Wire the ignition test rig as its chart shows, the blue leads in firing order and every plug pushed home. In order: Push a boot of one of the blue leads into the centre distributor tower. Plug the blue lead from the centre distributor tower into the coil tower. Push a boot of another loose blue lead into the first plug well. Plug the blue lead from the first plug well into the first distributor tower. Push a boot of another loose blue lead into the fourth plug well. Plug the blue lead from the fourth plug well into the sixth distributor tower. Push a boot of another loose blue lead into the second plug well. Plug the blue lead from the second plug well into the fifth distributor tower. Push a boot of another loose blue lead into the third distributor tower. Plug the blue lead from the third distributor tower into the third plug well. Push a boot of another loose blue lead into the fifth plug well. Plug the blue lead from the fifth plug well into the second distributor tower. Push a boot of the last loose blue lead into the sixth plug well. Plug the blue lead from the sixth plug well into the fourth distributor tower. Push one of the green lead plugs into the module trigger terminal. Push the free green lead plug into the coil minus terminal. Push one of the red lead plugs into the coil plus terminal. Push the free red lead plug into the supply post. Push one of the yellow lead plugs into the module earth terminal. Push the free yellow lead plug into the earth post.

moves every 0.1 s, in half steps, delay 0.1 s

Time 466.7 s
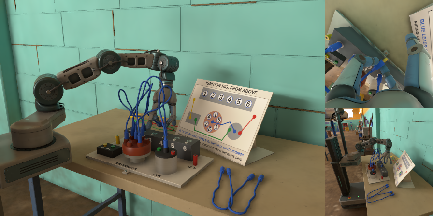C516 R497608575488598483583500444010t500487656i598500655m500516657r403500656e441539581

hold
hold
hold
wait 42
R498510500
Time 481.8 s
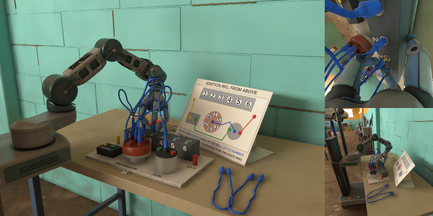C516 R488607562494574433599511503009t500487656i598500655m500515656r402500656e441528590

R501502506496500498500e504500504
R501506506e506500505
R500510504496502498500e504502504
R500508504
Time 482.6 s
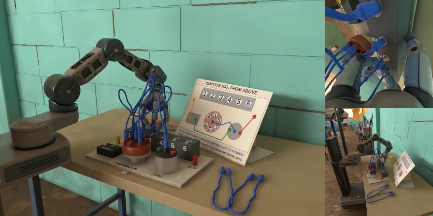C516 R488607563495573431599511504009t500487656i598500655m500515656r402500656e442528591

hold
hold
hold
hold
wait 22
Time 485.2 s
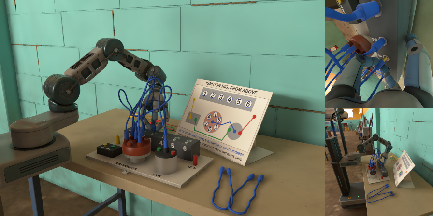C516 R488607563495573431599510504009t500487656i598500655m500515656r403500656e442528591

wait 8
R498504504503498488500
R497502506506494481500
R495500508510494483500
R499504510515498492500
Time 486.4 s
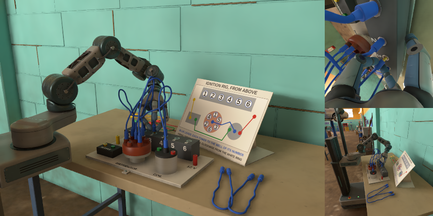C516 R488607564502575434600503507009t500487656i598500655m500515656r403500656e436523589

R501504508520500498500
R499502508524498499500
R500502504530496499500
R498502500532496501500
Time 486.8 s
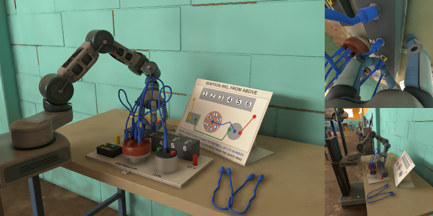C516 R488607565504584446600501509009t500487656i598500655m500515656r402500656e431516583

R498502498522498500500
hold
hold
hold
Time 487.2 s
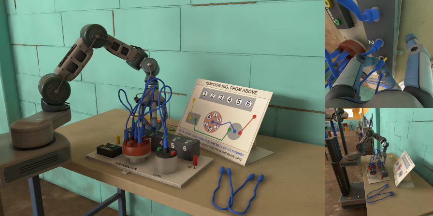C516 R488607565504590457599501510009t500487656i598500655m500515656r402500656e429513578

hold
R500496500496500500500
R500492498490500501500
R500494496470500503500
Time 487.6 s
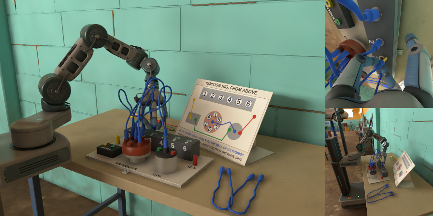C516 R488606565503589454600501510009t500487655i598500655m500515657r402500656e430514580

R501498494453500507500
R501500494453500507500
R499500494463500506500
R496500496478500502500
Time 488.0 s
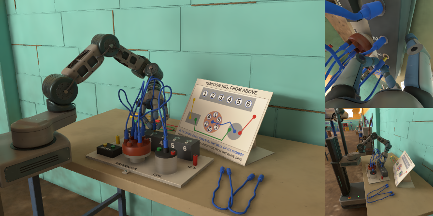C516 R488605563499571430599509508009t500487655i598500655m500515656r403500656e440526591

R498502498
hold
hold
hold
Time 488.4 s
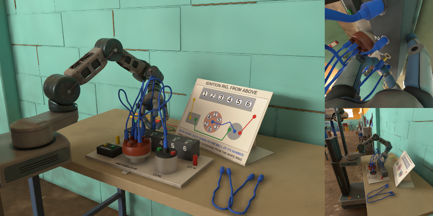C516 R488605563499569427599509508009t500487656i599500655m500515656r403500656e441528593

hold
hold
hold
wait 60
R496504500499494490500
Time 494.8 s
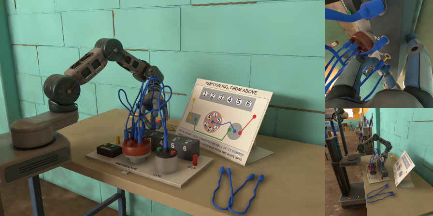C516 R488605563499569427599509508009t500487656i599500655m500515656r403500656e441528593

R492508503502490482500
R489508505503492486500
R496510504
R500510504502500498500
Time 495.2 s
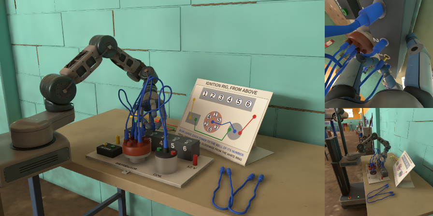C516 R487606564508569428599501512009t500487655i598500655m500515657r403500656e435524593

R497508506504500498500
R497506506
hold
hold
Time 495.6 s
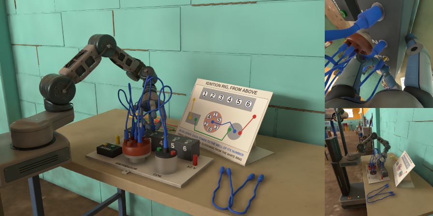C516 R487607564508571430599501512009t500487656i598500655m500515656r403500656e434524592

hold
hold
hold
hold
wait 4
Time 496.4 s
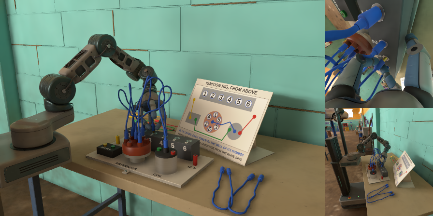C516 R487607564508571430599501512009t500487656i598500655m500515656r403500656e434524592

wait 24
R500502498
R500500496
R501500494
R501502492500500498500
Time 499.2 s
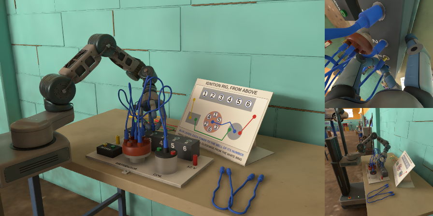C516 R487606564508571430599501512009t500487655i598500655m500515657r403500656e434523592

R501506494
R500508498
R500508500500500498500
R500508500
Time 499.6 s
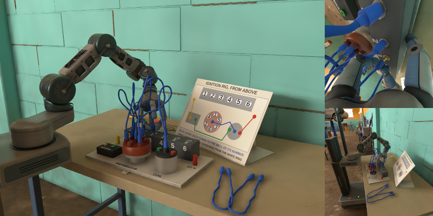C516 R487607563508571430599501512009t500487656i598500655m500515656r402500656e435523591

R500508500
hold
hold
R500508504t500516491m500474484
R499508506t500515492m500476485
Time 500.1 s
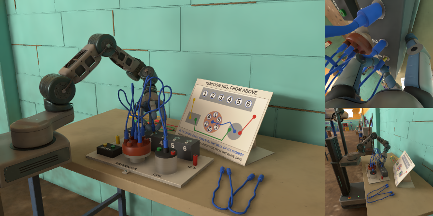C516 R487607563508571430599501512009t500487655i598500655m500515656r402500656e435523591

R499508508t500514493m500477486
R501508508502500498500
R501508510t500513493m500478487
R501508512504498498500
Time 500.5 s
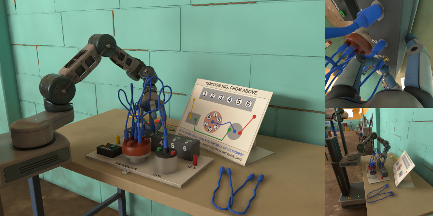C516 R487607564507572431599501511009t500487656i598500655m500515657r402500656e435523591

R501510512504498498500
R501508510504500498500m500479488
hold
hold
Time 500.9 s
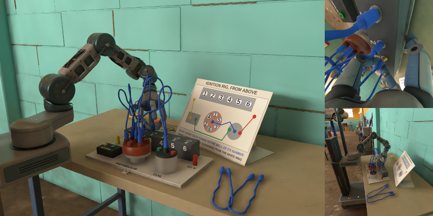C516 R487607566508574433599501513009t500487656i598500655m500515656r402500656e434522591

hold
hold
hold
hold
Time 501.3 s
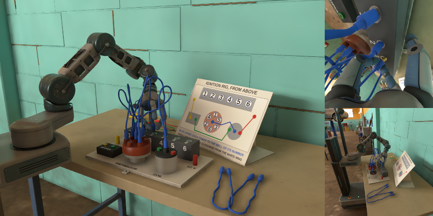C516 R488607566508574433599501513009t500487656i598500655m500515656r402500656e434522591

hold
hold
hold
hold
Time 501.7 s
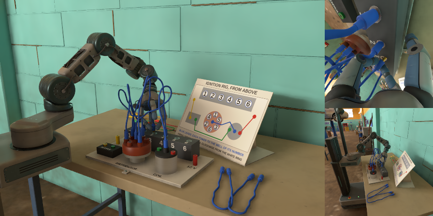C516 R487607566508574433599501513009t500487656i598500655m500515656r402500655e434522591

hold
hold
hold
hold
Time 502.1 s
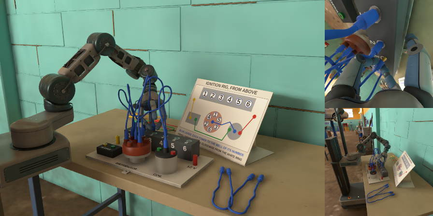C516 R487607566508574433599501513009t500487656i598500655m500515656r402500655e434522591

hold
hold
hold
hold
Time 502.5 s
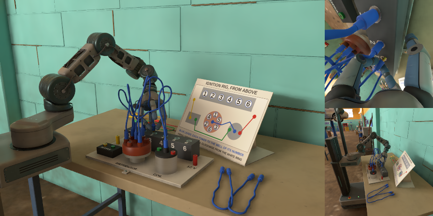C516 R487607566508574433599501513009t500487656i598500655m500515656r402500655e434522591

hold
hold
hold
hold
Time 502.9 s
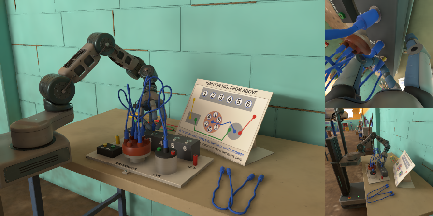C516 R487607566508574433599501513009t500487656i598500655m500515656r402500655e434522591

hold
hold
hold
R502500500t500515491m500476485
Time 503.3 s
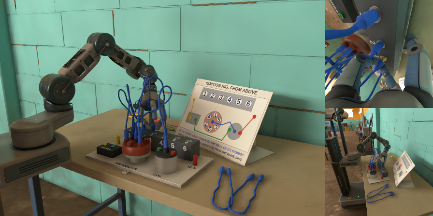C516 R487607566508574433599501513009t500487656i598500655m500515656r402500655e434522591

R502496496498504498500t500517490m500474483
R503496490494512497500m500473483
R501498486488520499500
R504502484486526499500
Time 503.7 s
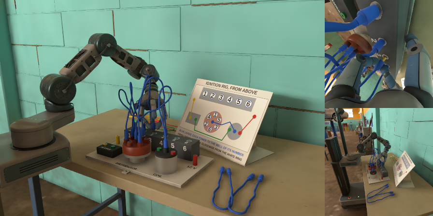C516 R488606564503572430600501505009t500487656i598500655m500515656r402500655e437525591

R503506486488526497500
R501510492492518497500
R498512500
R500512504e508506501
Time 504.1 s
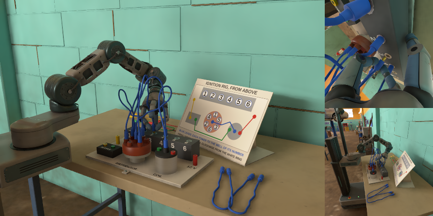C516 R488606561494568427600501493009t500487656i598500655m500515656r402500655e444531593

R502510504e508500499
hold
R500508502
R500508502
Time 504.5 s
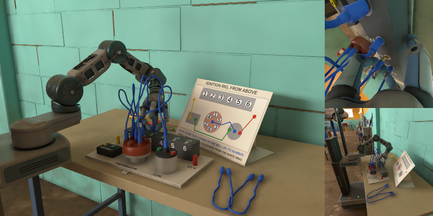C516 R488607562494568427600501493009t500487656i598500655m500515656r402500655e445530592

hold
hold
R502504504
R504504504
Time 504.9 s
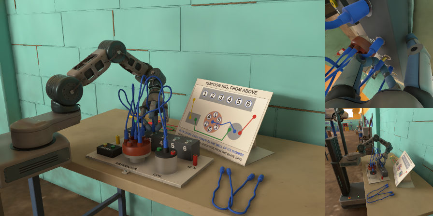C516 R488607562494568427600501493009t500487656i598500655m500515656r402500655e445530592

R503506506
Re508502501
R501508506
R504510504
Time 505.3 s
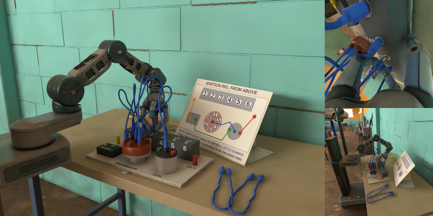C516 R488607562494568427600501493009t500487656i598500655m500515656r402500655e446530592

hold
hold
hold
R502506502
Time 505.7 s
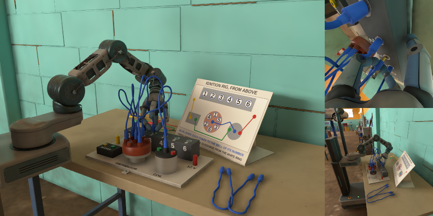C516 R488607562494568427600501493009t500487656i598500655m500515656r402500655e446530592

R500500498500500500500
R502498496504502504500
R504496496507502509500
R506502497509502513500
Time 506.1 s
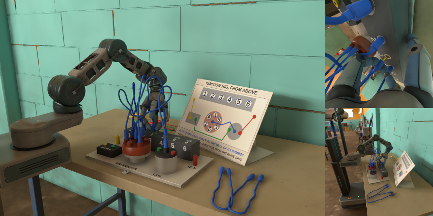C516 R488606561491570429600506494009t500487656i598500655m500515656r402500655e447529590

R504504496508502515500
R502506496505504511500
R502506498
R502506500
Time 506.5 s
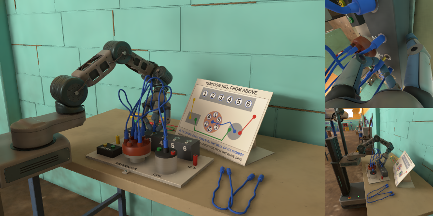C516 R489607561485572432599513492009t500487656i598500655m500515656r402500655e451531588

hold
hold
R500502502
hold
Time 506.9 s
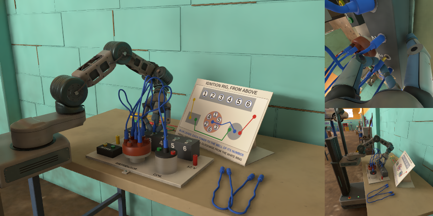C516 R489607561485572432599513492009t500487656i598500655m500515656r402500655e451531588

R502504504
R501504506e504500498
R501504508e505498494
Re505498494
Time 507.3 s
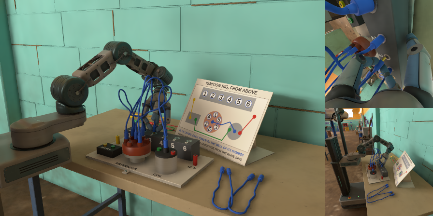C516 R489607561485572432599513492009t500487656i598500655m500515656r402500655e452531587

R499506508
R499508508
R499510508
R501510510e502504498
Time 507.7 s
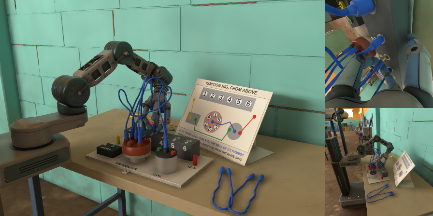C516 R489607562485571432599513492009t500487656i598500655m500515656r402500655e452531587

R501510510e502504496
Re496504504
R499510510
hold
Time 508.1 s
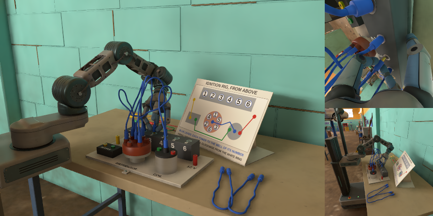C516 R488607562485571432599513492009t500487656i598500655m500515656r402500655e452532587

hold
R501510506
R501510508
hold
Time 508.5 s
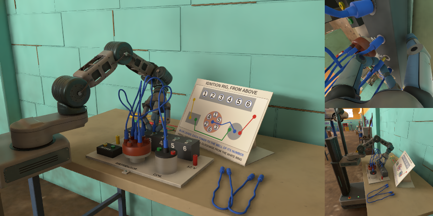C516 R488607562485571432599513492009t500487656i598500655m500515656r402500655e452532587

Re502500496
hold
R501510508
R499510512
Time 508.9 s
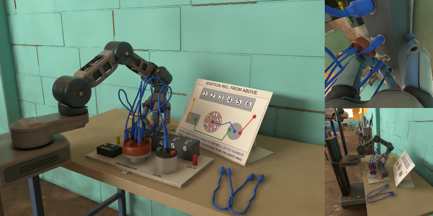C516 R489607562485571432599513492009t500487656i598500655m500515656r402500655e453532586

hold
R499510510
hold
hold
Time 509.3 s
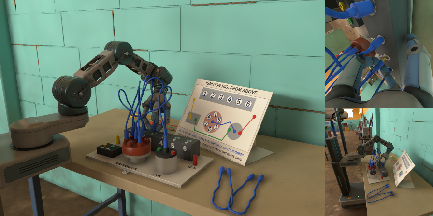C516 R488607562485571432599513492009t500487656i598500655m500515656r402500655e452532587

hold
R499510508
R501510506504498502500
R501508506506496503500
R502508504508494501500
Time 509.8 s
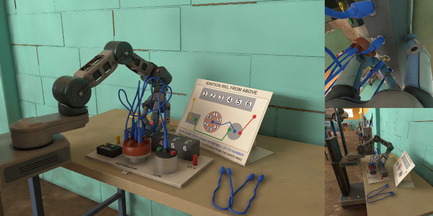C516 R488607562485572432599513493009t500487656i598500655m500515656r402500655e452530586

R500508504506494501500
R499508506
R501510508504498502500
hold
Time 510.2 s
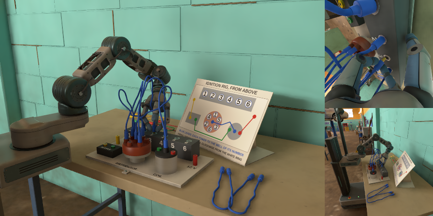C516 R488607562487574434599513495009t500487656i598500655m500515656r402500655e450526584

hold
hold
hold
hold
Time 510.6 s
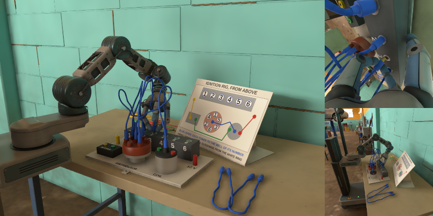C516 R488607562487574434599514495009t500487656i598500655m500515656r402500655e451526584

R501508508
R501506510
R501506510502498500500
R503506510
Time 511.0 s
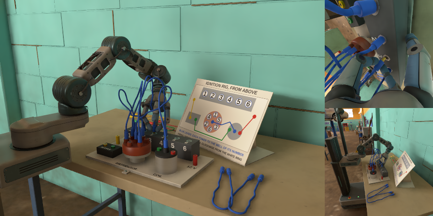C516 R488607562487574434599514495009t500487656i598500655m500515656r402500655e450526584

R503508510
R501506508
R499506506
hold
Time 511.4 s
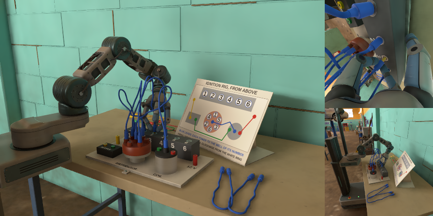C516 R489608563487574434599513496009t500487656i598500655m500515656r402500655e450526584

hold
R499506508
hold
hold
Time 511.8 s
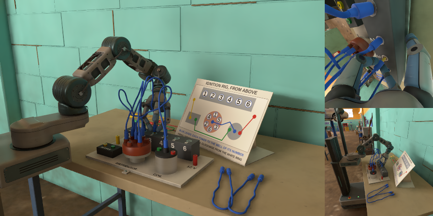C516 R489608563487575435599513496009t500487656i598500655m500515656r402500655e451526584

R499508508
R499508510
R499508514502498502500
R498508516
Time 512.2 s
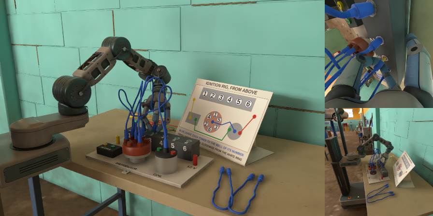C516 R489608563487575435599513496009t500487656i598500655m500515656r402500655e451527584

R496508516502498502500
R496508518504498502500
R496508520504498504500
R497506514504500504500
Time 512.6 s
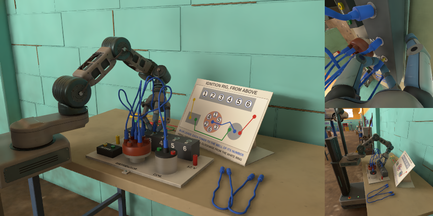C516 R489608565487575435599514497009t500487656i598500655m500515656r402500655e450527585

hold
hold
hold
hold
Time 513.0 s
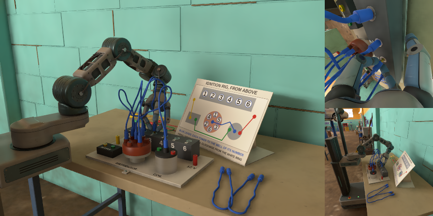C516 R489608565486576436599515497009t500487656i598500655m500515656r402500655e451527585

R497506510
R497504512
R497504514
R499506514
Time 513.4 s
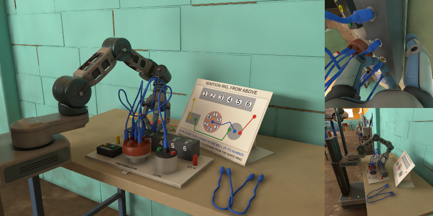C516 R489608566486576436599515497009t500487656i598500655m500515656r402500655e451528585

R499506510502500502500
R502508504
R502510504504502502500
hold
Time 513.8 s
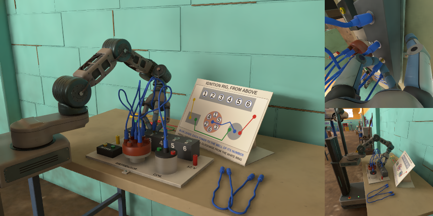C516 R488608567486576437599516497009t500487656i598500655m500515656r402500655e451528586

hold
hold
hold
R500506502
